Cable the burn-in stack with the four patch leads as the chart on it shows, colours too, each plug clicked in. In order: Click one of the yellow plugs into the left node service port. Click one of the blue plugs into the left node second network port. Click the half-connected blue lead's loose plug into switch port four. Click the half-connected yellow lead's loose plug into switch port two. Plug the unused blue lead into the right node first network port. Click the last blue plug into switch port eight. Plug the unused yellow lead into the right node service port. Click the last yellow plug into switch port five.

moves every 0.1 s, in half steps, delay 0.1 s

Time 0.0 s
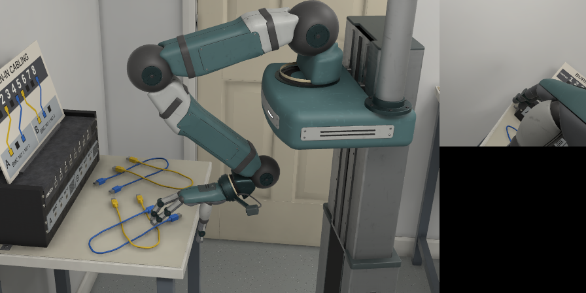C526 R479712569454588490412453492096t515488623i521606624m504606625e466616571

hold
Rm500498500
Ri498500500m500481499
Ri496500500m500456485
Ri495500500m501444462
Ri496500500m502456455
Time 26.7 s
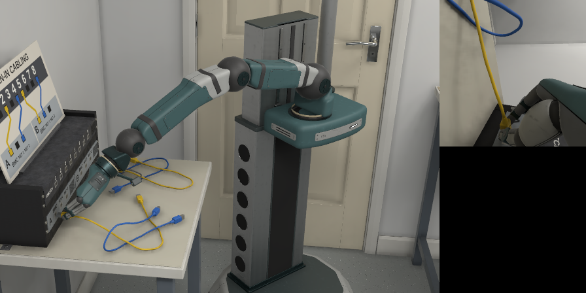C526 R407724604429570507486495401002t515536624i516559625m507545563e511658682

R496500501500500500500
R497500500
R499500498
R497502497496502501500
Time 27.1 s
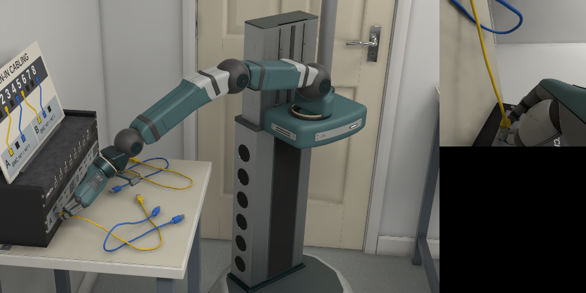C526 R406724604429570507485496401002t515536624i516559625m507545563e510660682

R497502497494502502500
R497502497493502503500
R497502497491502505500
R496502498493502503500
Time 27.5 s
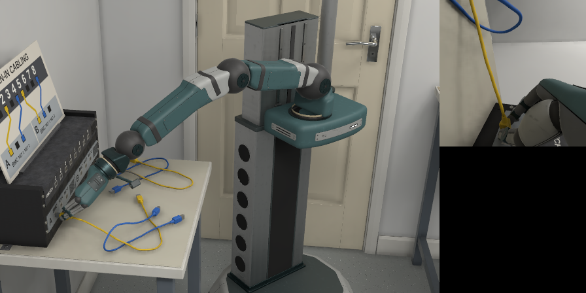C526 R406725603428569505484491402002t516535624i516559625m507545563e510660682

R496500501497502500500
R495498504503500497500
R495496504510498497500
R495496504516494495500
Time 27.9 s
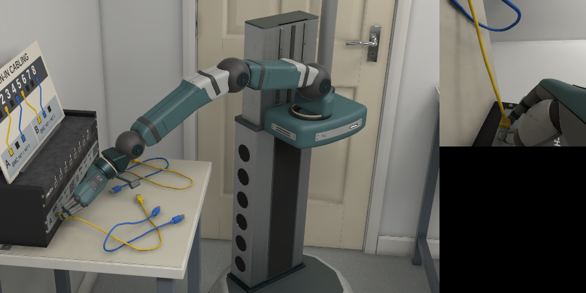C526 R406724604428570506483491402002t516535624i516559625m507545563e510659683

R495496504518494493500
R494498502513496494500
R494500499504498499500
R494504499488504504500
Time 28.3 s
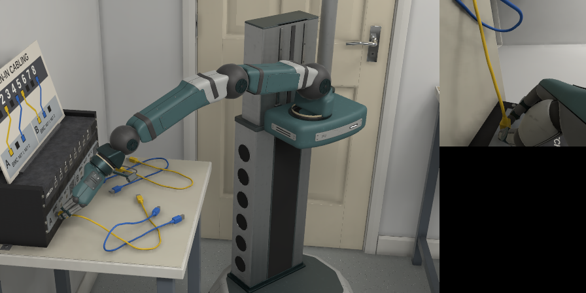C526 R405724604431571510487502401002t516535624i516559625m507545562e509663682

R494504502481508508500
R495502504493504503500
R497498500503500500500
R497500500
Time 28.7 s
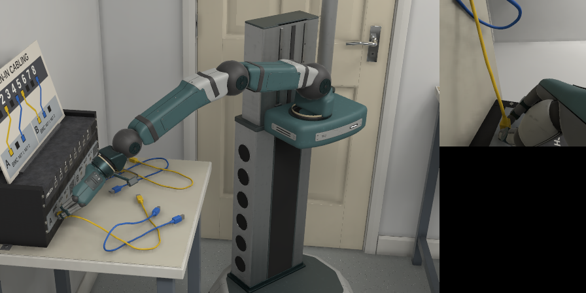C526 R405724604429570508484495401002t516535624i516559625m507545562e510661683

R498500501502500499500
hold
hold
Rt500513496i502486495
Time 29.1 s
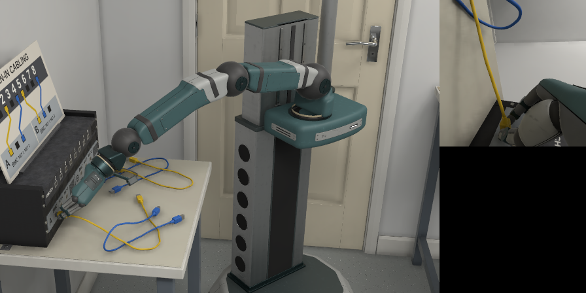C526 R405724604430571508485496401002t516535624i516559625m507545563e509662682

Rt500502499i500498499
R500500500t500498500i500502500
Rt500496500i500504500
Rt500496500i500504500
hold
R512502498500498500500t500497500i500501500m500500502
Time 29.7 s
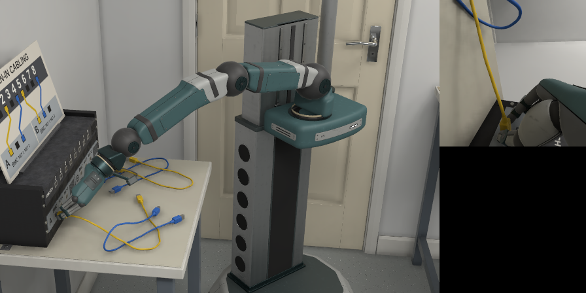C526 R404724604430571508484496401008t516532624i516563625m507545562e509662682

R523502497m500497504
R529500495500496500500t500499500m500498507
R527502496i499500500m500499504
R516502497m500499504
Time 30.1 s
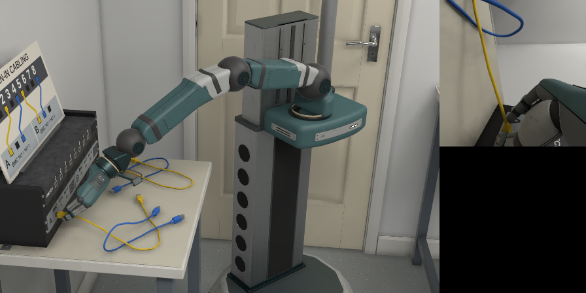C526 R409725604429570507486496401010t516529624i516564626m507543566e511657682

Rm500500506
hold
Rm500501504
Rt500505500i501494500
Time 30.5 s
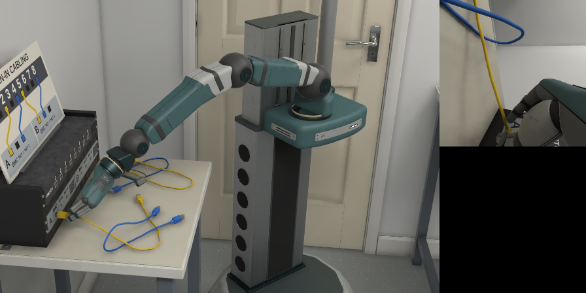C526 R411725603429571507487496401010t516529624i515565626m507543573e512656682

hold
Ri501494500
Rt499505500i500494500
Rt499504500i500495500
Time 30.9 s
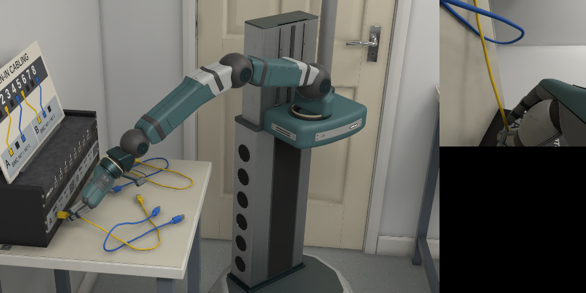C526 R411725603429571507487496401004t516533624i516560626m507543574e512656682

Rt500504500i501494500
Rt500505500i501494499
Rt500505500i501494499
Rt500506499i501494498
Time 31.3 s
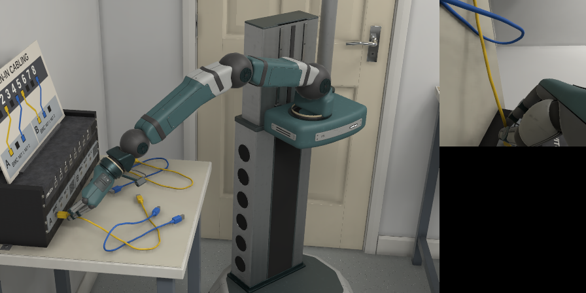C526 R411725603429571507487496401000t515537625i516554626m507543574e512656682

Rt500507499i501493498
Rt500505499i500495499
Rt500509497i501491497m500500499
Rt501514495i502486495m500500497
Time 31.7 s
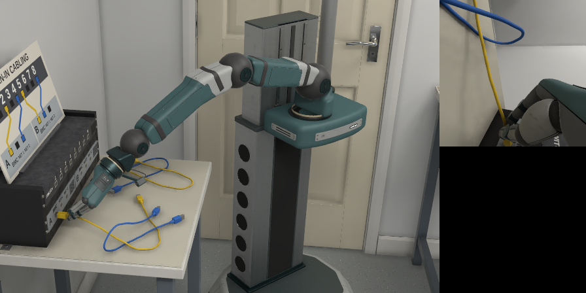C526 R411725603429571507487496401000t515539625i516554626m507543574e512656682

Rt501516495i502486495
Rt501518495i502486495m500500497
Rm500500497
Rm500500497
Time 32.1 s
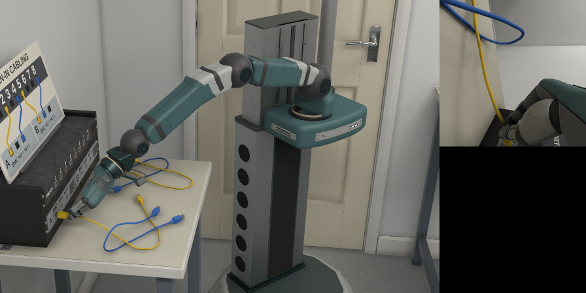C526 R411725603430571507487496401000t515539625i517551625m507543571e512655682

R497500500i503485494m500500497
R494500499m500500497
R490500500m500500497
R488500502m500500497
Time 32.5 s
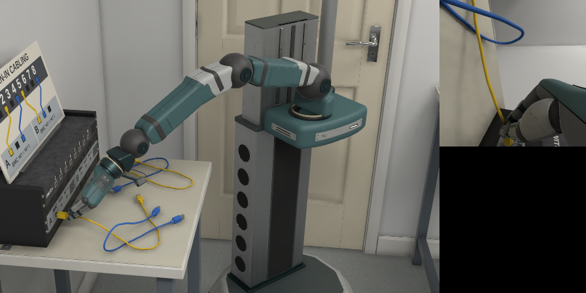C526 R410725603430571507487496401000t516541625i518553626m507543568e512656682

R487500500m500500497
R483500501498502501500m500501498
R480500503m500501498
R478500505
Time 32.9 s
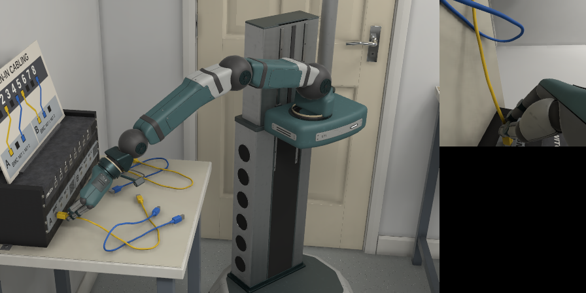C526 R409725603430571507486496401000t517541625i519553626m507544564e511658682

R478500502m500501499
R478498498
R479498499
R478502502
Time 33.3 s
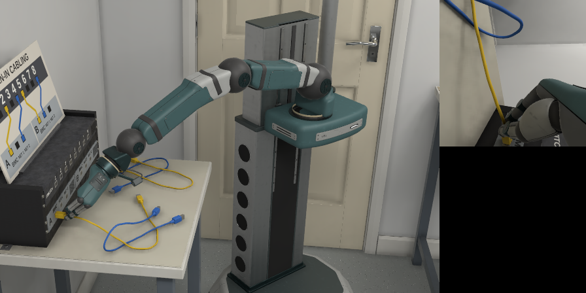C526 R408724603430571507486496401000t518541626i519552626m507545563e511660682

hold
R481502502
hold
hold
R486504501t496514495i500487495m500500501
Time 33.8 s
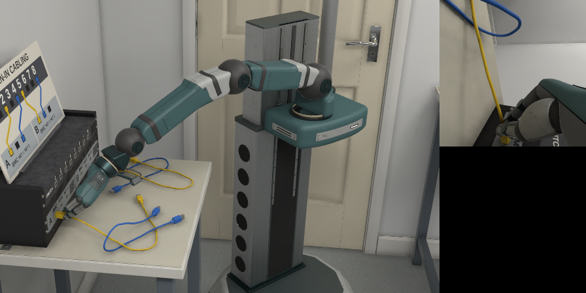C526 R407724603430571508485496401000t521540626i519552626m507545563e510660682

R490504500t495504497i499496498m500499505
R493504501t494493499i498509500m500501507
R496502501t495489499i498514500m500499509
R497500500t494490499i497516500m499499508
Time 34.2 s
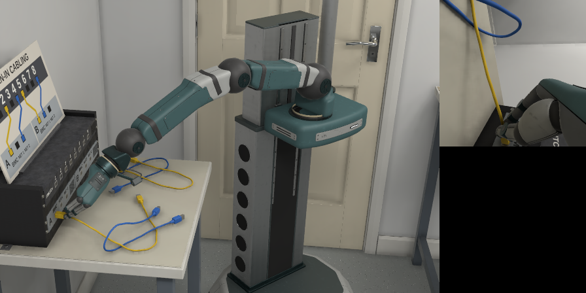C526 R408724603430571507486496401000t520538626i518551626m507544565e511659682

R507492499500498500500t496490499i497515500m499499505
R535466495500496500500t498496499i498505499
R562440491500494500500t500499500i499500500
R576424493500492500500t501502500i500497500
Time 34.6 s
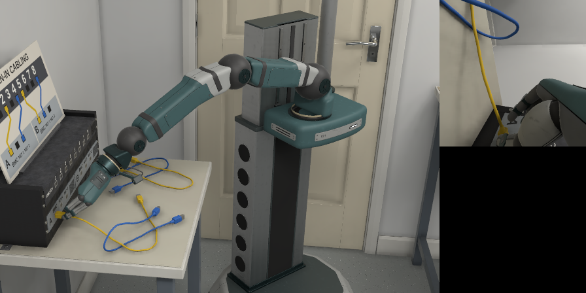C526 R410721603429570506487496401015t514526624i515568625m506544574e512654683

R576424498502492499500
R561438528502498496500i500498500
R543450563501506492500
R523466592500512490500
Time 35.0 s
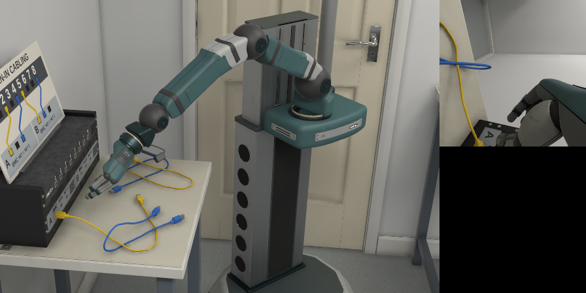C526 R426706604429571503491496400012t515528624i515566625m506544574e522634687

R510480605501516489500
R502488608501518489500
R501490610501518489500
R500488608501520489500
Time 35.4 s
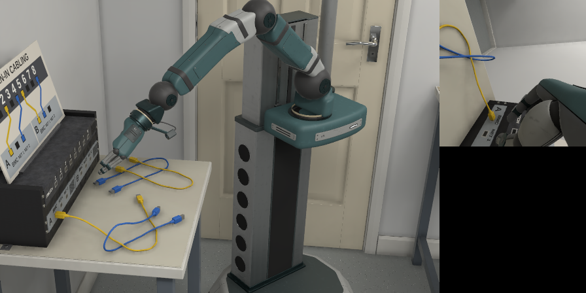C526 R429701625435575510481497402012t515528624i515566625m506544574e528620698

R500488602501518489500
R499492591501518492500
R497492577499514493500
R498496545501508494500
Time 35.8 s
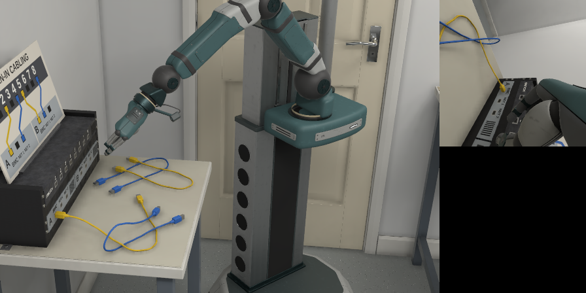C526 R430699647443580518468499405012t515528624i515566625m506544574e532613707

R498498517
hold
R497500503500500500500
B500500499
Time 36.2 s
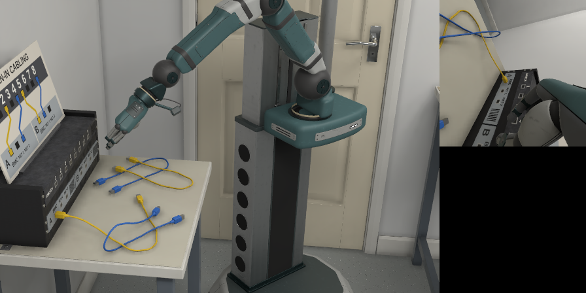C526 R430698652445581521464500407012t515528624i515566625m506544574e533611710

B502500498
B506500495
B512500492
B517500490
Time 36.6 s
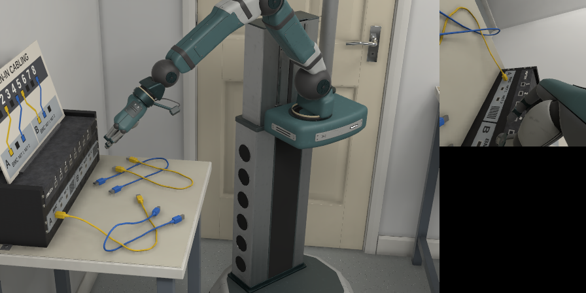C526 R429698654445581522463500407012t515528624i515566625m506544574e533612709

B522500490
B526500488
B531500485
B535500482
